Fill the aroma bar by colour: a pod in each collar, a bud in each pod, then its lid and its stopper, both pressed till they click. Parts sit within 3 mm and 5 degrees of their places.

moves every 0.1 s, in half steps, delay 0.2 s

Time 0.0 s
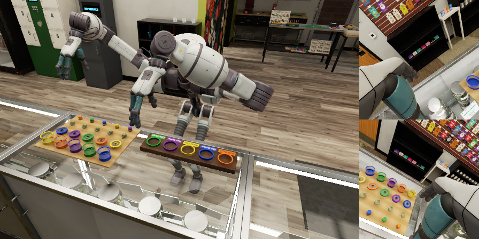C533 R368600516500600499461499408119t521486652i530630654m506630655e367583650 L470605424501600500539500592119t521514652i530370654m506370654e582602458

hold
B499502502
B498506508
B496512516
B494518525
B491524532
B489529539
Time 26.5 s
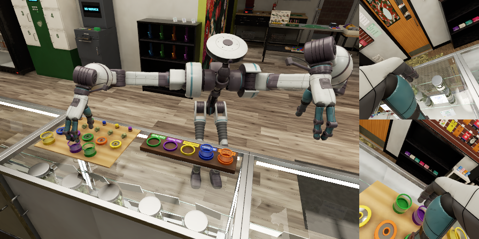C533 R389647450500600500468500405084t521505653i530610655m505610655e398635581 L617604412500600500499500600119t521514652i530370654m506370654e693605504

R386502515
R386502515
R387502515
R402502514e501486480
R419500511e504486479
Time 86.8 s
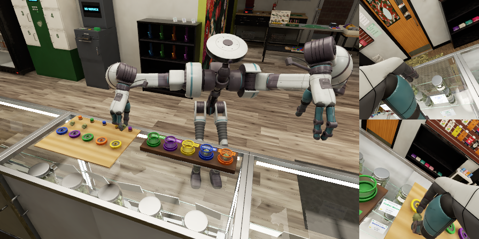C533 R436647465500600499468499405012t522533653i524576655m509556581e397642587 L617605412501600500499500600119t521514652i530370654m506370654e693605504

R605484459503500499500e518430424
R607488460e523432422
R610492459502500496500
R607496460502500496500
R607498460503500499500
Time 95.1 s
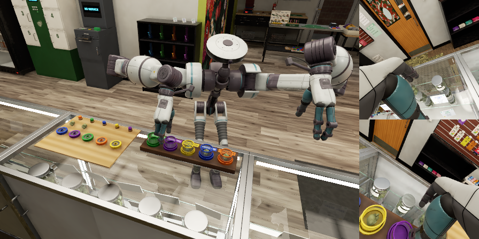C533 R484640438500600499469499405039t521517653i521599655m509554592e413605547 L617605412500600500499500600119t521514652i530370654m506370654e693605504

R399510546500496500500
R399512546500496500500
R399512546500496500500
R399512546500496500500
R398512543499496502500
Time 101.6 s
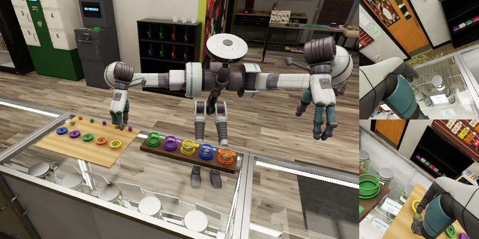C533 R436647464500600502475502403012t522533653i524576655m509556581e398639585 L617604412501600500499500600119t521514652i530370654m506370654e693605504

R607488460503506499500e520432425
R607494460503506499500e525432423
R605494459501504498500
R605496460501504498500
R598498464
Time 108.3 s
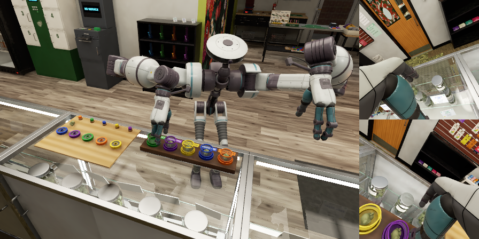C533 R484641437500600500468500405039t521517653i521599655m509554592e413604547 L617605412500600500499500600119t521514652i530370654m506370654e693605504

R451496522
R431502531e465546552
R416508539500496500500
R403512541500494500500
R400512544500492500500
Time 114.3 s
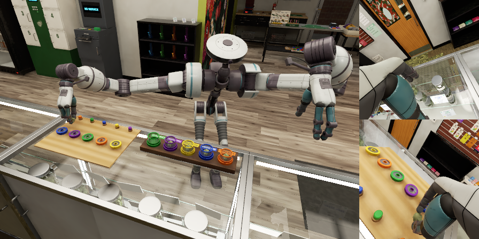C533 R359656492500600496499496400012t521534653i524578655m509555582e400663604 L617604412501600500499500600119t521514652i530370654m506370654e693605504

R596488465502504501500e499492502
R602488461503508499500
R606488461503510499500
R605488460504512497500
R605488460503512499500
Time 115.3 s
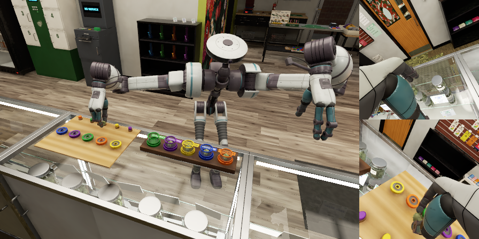C533 R408649474500600500485500401012t522534653i524577654m509555581e398654597 L617605412501600500499500600119t521514652i530370654m506370654e693605504

R605488460503510499500
R605488460503512499500
R605488460503512499500
R605488460503512499500
R605488460503510499500e513428433
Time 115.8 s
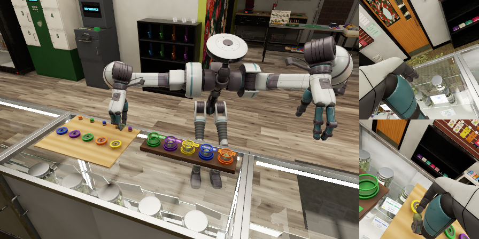C533 R435646464501600503475503403012t522534653i524577654m509555581e398640586 L617604412501600500499500600119t522514652i530370654m506370654e693605504

R605488460501508498500e519434427
R597492463
R586494467
R571500475500500500500
R556504481
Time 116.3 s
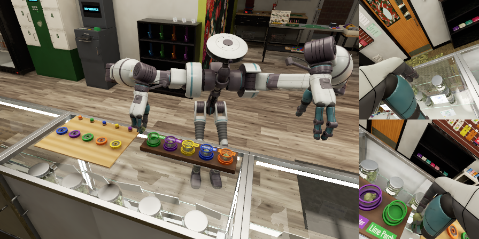C533 R461644454501600505469505405012t522534653i524577654m509555581e401622568 L617604412501600500499500600119t521514652i530370654m506370654e693605504

R533512487
R514514494
R504512497
R500504500t501506499i500496499
hold
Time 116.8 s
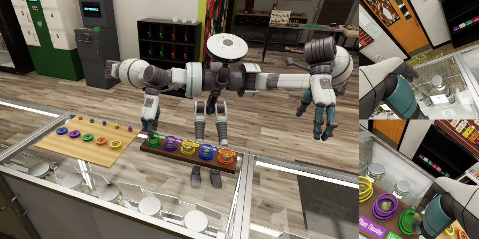C533 R471646451501600505469505405012t522534653i524577654m509555581e405615560 L617605412500600500499500600119t521514652i530370654m506370654e693605504

hold
hold
Rt500503500i500498500
Rt500499500i500499500
Ri500501500
Rt500499500
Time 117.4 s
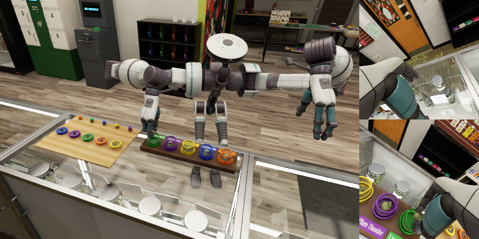C533 R471646451501600505469505405011t522535653i523577654m509555581e405615560 L617605412500600500499500600119t521514652i530370654m506370654e693605504

Rt500499500i500501500
Ri500501500
Rt500495500i499505500m500500501
Rt500491500i498512500m500501504
Rt500489500i498514500m500499508
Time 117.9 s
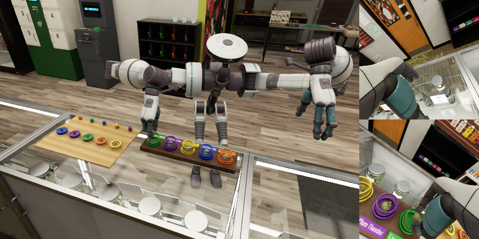C533 R471646451501600505469505405015t521532653i523580655m509555581e405615560 L617605412500600500499500600119t521514652i530370654m506370654e693605504

Rt500489500i499513500
Rt500492500i499509500m499499506
Rm499500504
Rt500498500m500500503
Ri500501500m500500502
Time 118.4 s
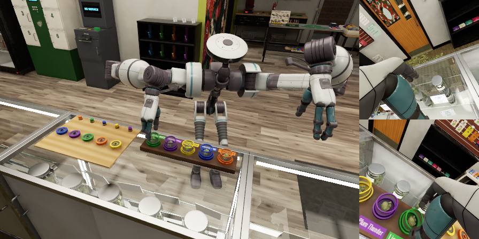C533 R471646451501600505469505405037t521518653i521597655m509554590e405615560 L617605412500600500499500600119t521514652i530370654m506370654e693605504

hold
Rm500500501
R498494499
R496484496498500499500
R485478486496500500500
R470478474495500502500
R462484468494500504500
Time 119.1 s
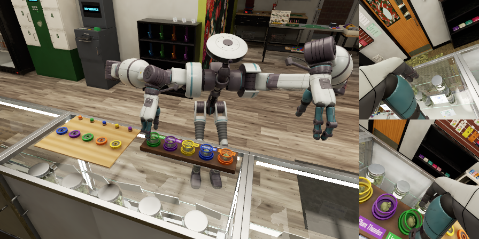C533 R471645450502600505469505405039t521517653i521598655m509554593e405615560 L617605412500600500499500600119t521514652i530370654m506370654e693605504

R466488470
R477494479497500501500
R489496490497500501500
hold
hold
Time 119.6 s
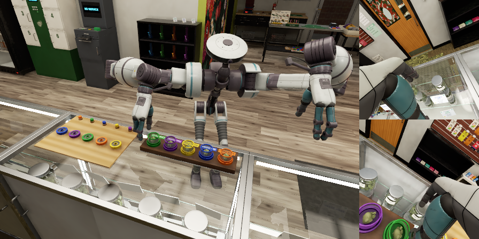C533 R464641444500600501468501405039t521517653i521598655m509554593e405614560 L617605412500600500499500600119t521514652i530370654m506370654e693605504

hold
R508504497
R518510495
R524520492
R524526492
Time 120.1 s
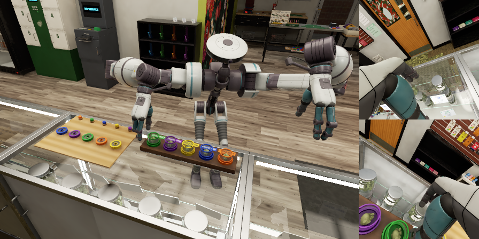C533 R463641443500600500469500405039t521517653i521598655m509554593e405614560 L617604412500600500499500600119t521514652i530370654m506370654e693605504

R517530493
R508528497
R503522499
R500516500
R500514500
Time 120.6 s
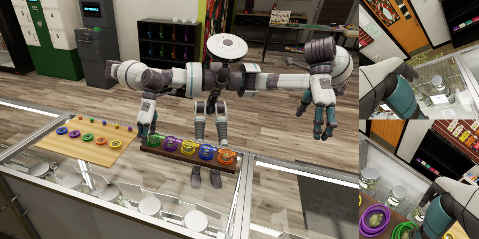C533 R468647442500600500469500405039t521517653i521598655m509554593e406613557 L617605412500600500499500600119t521514652i530370654m506370654e693605504

R502514501
hold
R504506502e500510496
R504504500e500508496
hold
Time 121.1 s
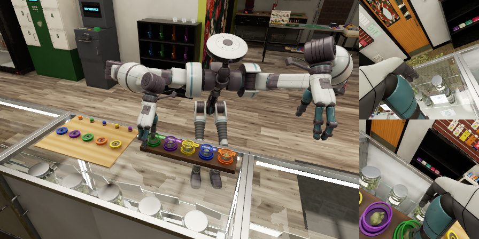C533 R468650442500600500469500405039t521517653i521598655m509554593e406614558 L617604412500600500499500600119t521514652i530370654m506370654e693605504

R503498499
R502492501t501501500
R500480500
R497470501
R487464503
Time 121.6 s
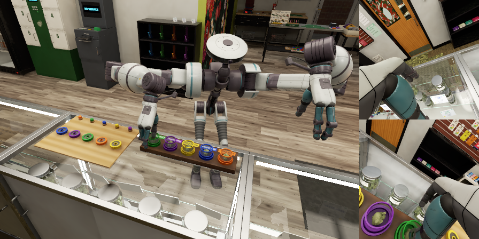C533 R469650442500600500469500405039t521517653i521598655m509554593e406615557 L617604412500600500499500600119t521514652i530370654m506370654e693605504

R477464506
R470470507
R474480507
R484490505
hold
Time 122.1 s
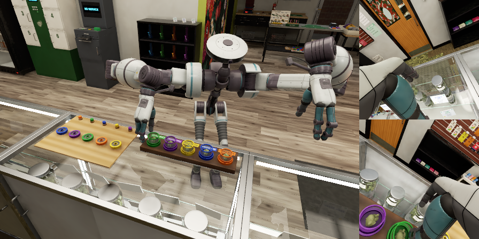C533 R465642443500600500469500405039t522517653i521598655m509554593e406614559 L617605412500600500499500600119t521514652i530370654m506370654e693605504

hold
hold
hold
Rt500499500i501502500m500500501
Rt500492501i503510501m499501514
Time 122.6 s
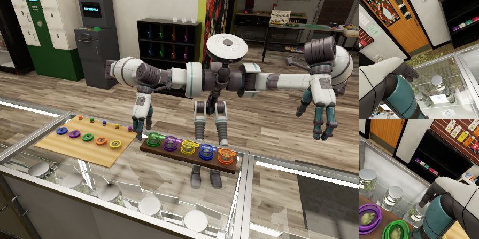C533 R463641443500600500469500405039t522517653i521598655m509554593e405614560 L617605412500600500499500600119t521514652i530370654m506370654e693605504

Rt500482501i505521501m498518541
Rt500474499i507522500m499545556
Rt500476498i508518499m501571545
Ri508512498m502553522
Rm502532503
Rm501513499
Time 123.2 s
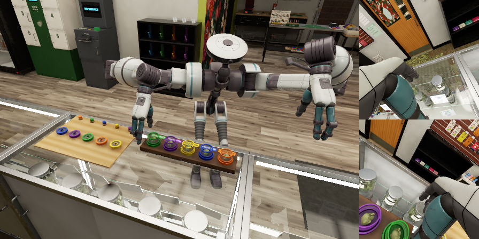C533 R463641443500600500469500405096t522493653i529623655m507595651e405614560 L617605412500600500499500600119t521514652i530370654m506370654e693605504

hold
hold
hold
R493496501t500508501i500497501m500495500
R483492503t500511501i500493501m500492500
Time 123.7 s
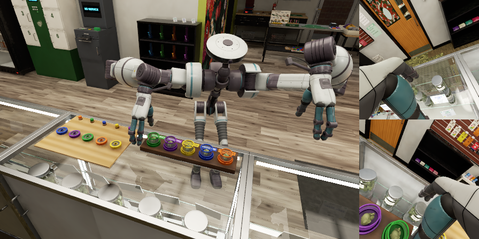C533 R463641443500600500469500405119t522486652i534630654m509630654e405614560 L617605412500600500499500600119t521514652i530370654m506370654e693605504

R465496507t500513501i500490501m500489500
R447504512t500511500i500490500m500489500
R427514517t499506500i500490499m500489500
R413520522498502499500t499506500i500490499m500495500
R405526524t500504500i500496500m500495500
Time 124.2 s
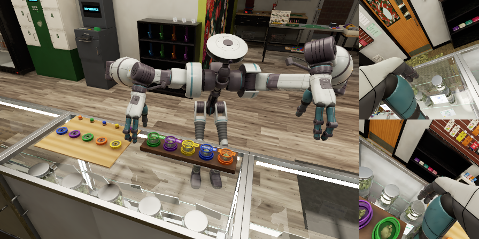C533 R455640445500600500469500405095t522502653i534618655m509617654e404617564 L617605412500600500499500600119t521514652i530370654m506370654e693605504

R401526524i500497500m500497500
R398526525499500502500t500504500
R398526525t500501500
R401528524499500502500m500499500
R402526523497500501500
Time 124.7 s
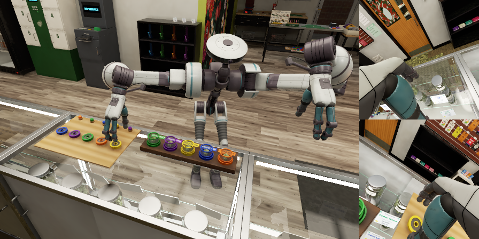C533 R430646451500600499468499405082t521507653i534610654m509610654e399630577 L617605412500600500499500600119t521514652i530370654m506370654e693605504

R413524522
R427520517
R446514514
R462508508
R480504504
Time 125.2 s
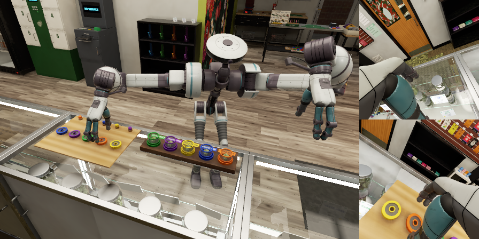C533 R408652456500600497468498405082t521507653i534609654m509609654e397642587 L617604413500600500499500600119t521514652i530370654m506370654e693605504

hold
R500500500
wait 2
R507508499t500504500i500496500m500497500
R512518499t500505500i500494500m500495500
R513530497t500505500i500494500m500495500
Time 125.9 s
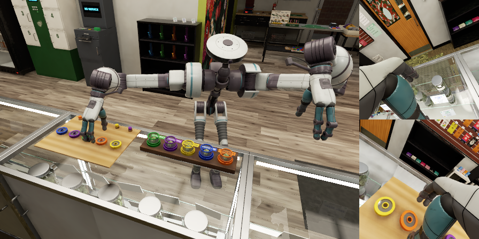C533 R405653457500600498468497405082t521507653i534609654m509609654e397644588 L617605412500600500499500600119t521514652i530370654m506370654e693605504

R508534497t500505500i500494500m500495500
R505534498t500504500i500495500m500495500
R502528501t500504500i500495500m500495500
R500518500t500504500i500495500m500495500
R500510500t500504500i500495500m500495500e498496504
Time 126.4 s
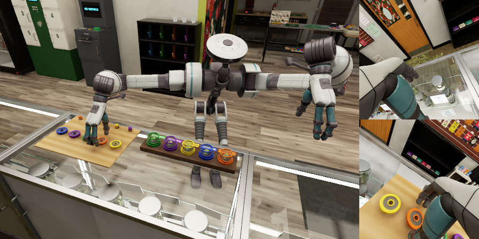C533 R407660456499600498468498405068t522514653i534601654m509603654e397646589 L617605412500600500499500600119t521514652i530370654m506370654e693605504

R500506500t500504500i500495500m500495500
Rt500504500i500495500m500495500
Rt500504500i500495500m500495500
Rt500504500i500496500m500495500
Rt500505500i500496500m500495500
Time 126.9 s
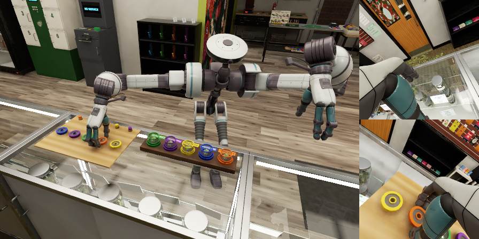C533 R407662456500600498468498405055t521519653i534594654m509595654e397646590 L617604413500600500499500600119t521514652i530370654m506370654e693605504

Ri500496500m500495500
Rt500501500i500501500m500499500
R498500499t501510499i500497499m500497499
R500496500t501520497i499492499m500493498
R503486499t502528494i499487497m500488496
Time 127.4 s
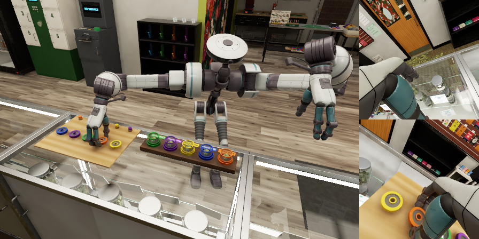C533 R407662456500600498468498405050t521520653i534590655m509590655e397646590 L617604412500600500499500600119t521514652i530370654m506370654e693605504

R513472497t502525494
R526462493t502526494i498485497m500486496
R551462487i498486497
R573466483
R594472477
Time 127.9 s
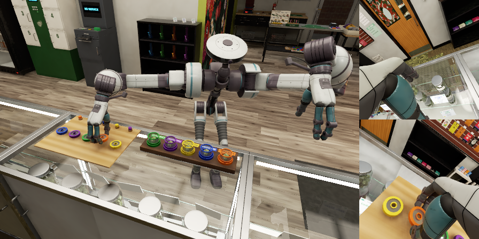C533 R411657455500600497468497405045t521523653i534589654m509589654e397644588 L617604412501600500499500600119t521514652i530370654m506370654e693605504

R606472475
R614472474
R615472475
R615472475
R614474474e520442434
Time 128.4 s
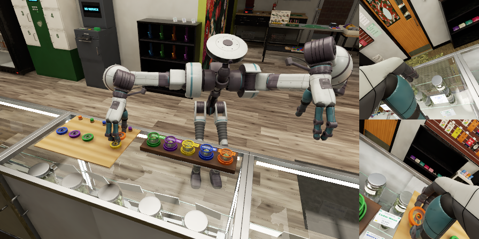C533 R436649450499600498468497405045t521523653i534588654m509589654e399633578 L617605412501600500499500600119t521514652i530370654m506370654e693605504

R614476474
R614484472
R616488473
R616492473
R618496474
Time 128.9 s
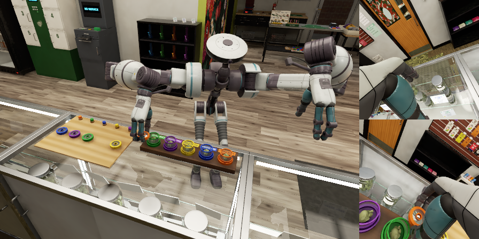C533 R465644443499600498468498405045t521523653i534588654m509589654e404617562 L617605412501600500499500600119t521514652i530370654m506370654e693605504

R616496473e549442424
R616496473e554446422
R614496472e559450422
R616496473e566450421
R616496473t503526495m499486496e570452423
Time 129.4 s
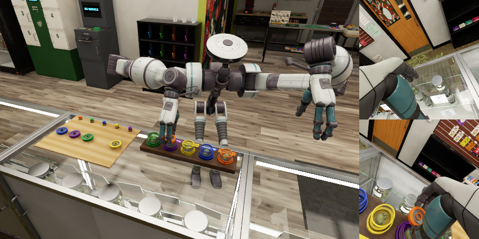C533 R495643437499600498468498405045t521523653i534588654m509589654e416601543 L617605412501600500499500600119t521514652i530370654m506370654e693605504

R618496474e576456424
R616496473e579460426
R616496473e585462428
R614496474e587464434
R608496476e583470441
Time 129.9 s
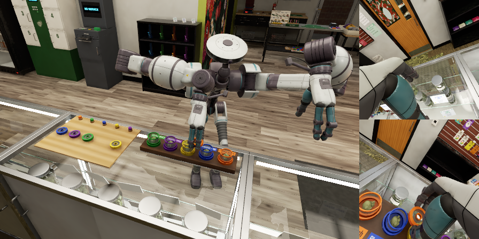C533 R525642430500600498468498405045t522523653i534588654m509589654e434590524 L617605412501600500499500600119t521514652i530370654m506370654e693605504

R596496478497500501500e578478447
R579500481
R561506486
R538510490
R520512496
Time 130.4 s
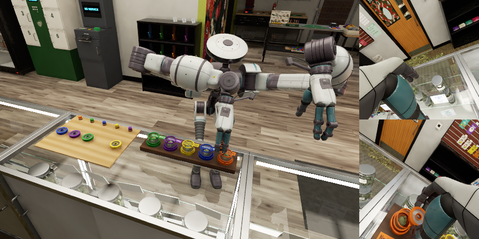C533 R548642426499600498468497405045t522523653i534588654m508588654e455582509 L617605412501600500499500600119t521514652i530370654m506370654e693605504

R505510498
hold
R500500500
hold
hold
R500508500
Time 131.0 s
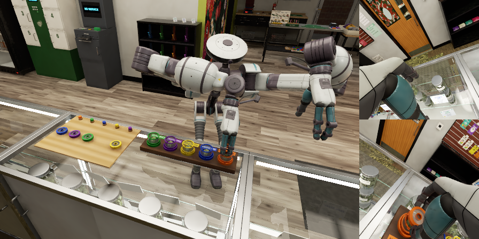C533 R553644424499600497468497405045t522523653i534588654m508588654e459582506 L617604412501600500499500600119t521514652i530370654m506370654e693605504

R500516500
R501518498
R501514498
R502512501
R501512503
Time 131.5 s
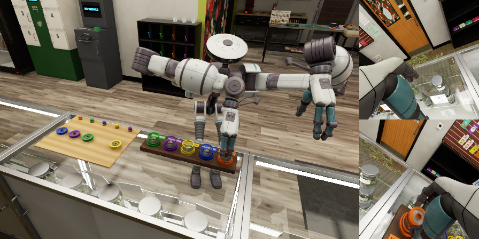C533 R553646424499600497468497405045t522523653i534588654m508588654e459582506 L617605412500600500499500600119t521514652i530370654m506370654e693605504

R500512500
R498512499
R500516500e496512494
R500520500
R499524497
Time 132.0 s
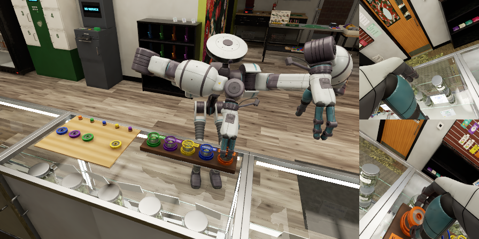C533 R553648424499600497468497405045t522523653i534588654m508588654e459583506 L617604413500600500499500600119t521514652i530370654m506370654e693605504

R498526499
hold
hold
R499516497
R501506498
R500498500
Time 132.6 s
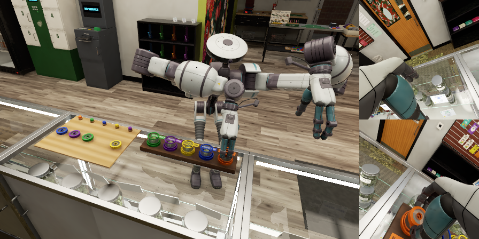C533 R553649424500600497468497405045t522523653i534588654m508588654e459584505 L617604413500600500499500600119t521514652i530370654m506370654e693605504

R500490500
R500488500
Rt502527494m500488496
hold
hold
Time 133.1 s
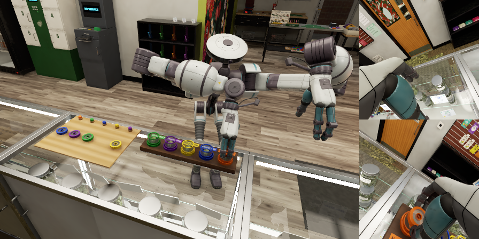C533 R553647424499600497468497405045t522522653i534588654m508588654e459583506 L617605412500600500499500600119t521514652i530370654m506370654e693605504

hold
R500504500t501514498i499494499m500494498
R500508500t501500500i500499500m500499500
R498508499t500499500i500501500m500501500
hold
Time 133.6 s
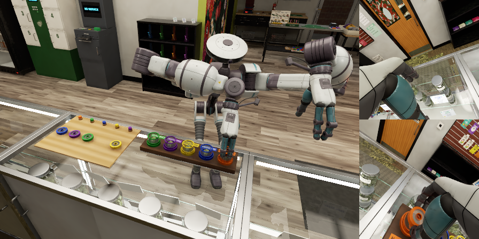C533 R553648424499600497468497405046t521522653i534588654m509589654e459583506 L617604412500600500499500600119t521514652i530370654m506370654e693605504

R500500500t500501500i500501500m500501500
R500498500t500499500i500501500m500501500
R499488502t500496500i500505500m500505500
R495476502t500493500i500511500m500511500
R477468506t500491500i500512500m500512500
R454468511t500491500i499512500m500512500e462502528
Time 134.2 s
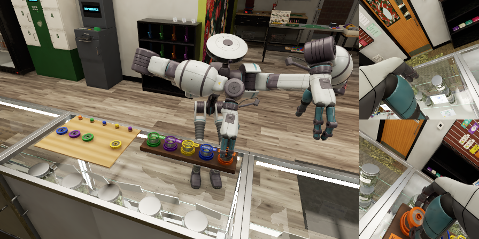C533 R553648424499600497468497405052t521519653i534591654m509592655e459583506 L617605412500600500499500600119t521514652i530370654m506370654e693605504

R426478519t500492500i499510500m500509500e438514539
R404490526t500496500e421520552
R389500530t500498500i500503500e411526563
R386504532e411532567
R384504532e413538571
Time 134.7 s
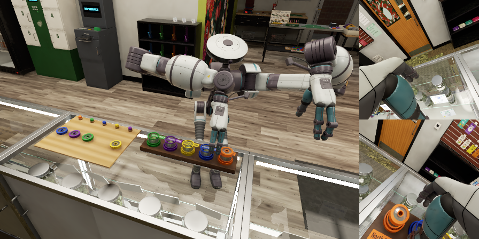C533 R540641427499600497468497405081t521507653i533608655m509608655e448584514 L617604412500600500499500600119t521514652i530370654m506370654e693605504

R385502530e416540574
R385504530e422544575
R385504530e426548577
R384504532e432552578
R384504532e436556580
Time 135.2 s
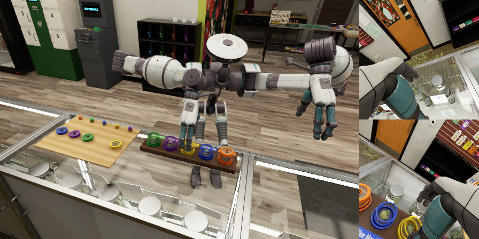C533 R510642435499600497468497405082t521507653i533609655m509609655e426594532 L617604412500600500499500600119t521514652i530370654m506370654e693605504

R384504532502500501500
R385504530
R385504530
R385504530
R384504532
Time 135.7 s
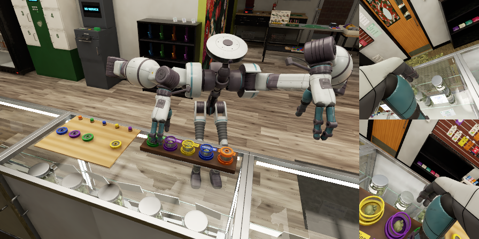C533 R481643442499600497468497405082t521507653i533609655m509609655e409608552 L617604412500600500499500600119t521514652i530370654m506370654e693605504

R386506532
R386506531
R385508530
R385510530
R385510530
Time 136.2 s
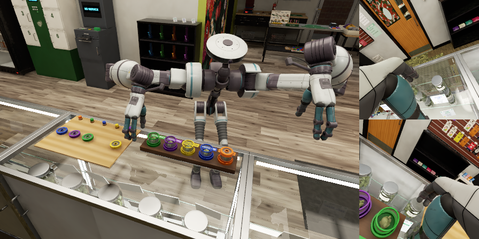C533 R451644450499600497468497405082t521507653i533609655m509609655e401624571 L617604412500600500499500600119t521514652i530370654m506370654e693605504

R385510530
R385510530
R385512530
R385510530500500500500
R385510530e498534535
